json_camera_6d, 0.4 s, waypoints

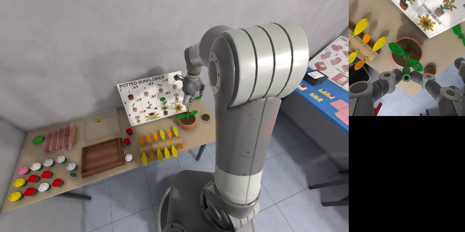R 88 -82 773, 0 59 81, 53 -69 50, 13, tips 0 -20 175, 30 95 176, 0 16 177, -30 95 176. Base. Camera 811, 0 -59 -81
{"arm": {"position": [0.088, -0.082, 0.773], "rotation": [-0.848, -0.430, 0.310, 0.530, -0.687, 0.497], "gripper": 0.013, "thumb": [0.000, -0.020, 0.175], "index": [0.030, 0.095, 0.176], "middle": [0.000, 0.016, 0.177], "ring": [-0.030, 0.095, 0.176]}, "base": [0.000, 0.000, 0.000]}

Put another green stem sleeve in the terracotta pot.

{"arm": {"position": [0.088, -0.050, 0.818], "rotation": [-0.848, -0.431, 0.309, 0.530, -0.687, 0.497], "gripper": 0.000, "thumb": [0.000, -0.014, 0.173], "index": [0.030, 0.096, 0.175], "middle": [0.000, 0.006, 0.173], "ring": [-0.030, 0.094, 0.176]}, "base": [0.000, 0.000, 0.000]}
